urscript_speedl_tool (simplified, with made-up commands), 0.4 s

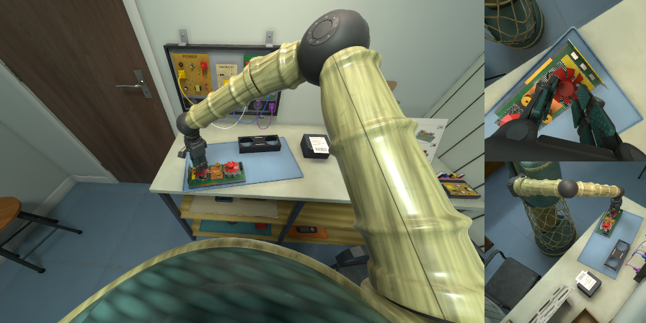R -202 584 512, 0 100 0, -64 0 77, 36. Camera 681, 0 74 67, 100 0 0

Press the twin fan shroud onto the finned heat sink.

speedl(in_tool([-0.190, -0.009, -0.062, 0.01, 0.01, 0.31]), a=5)
rq_move(114)
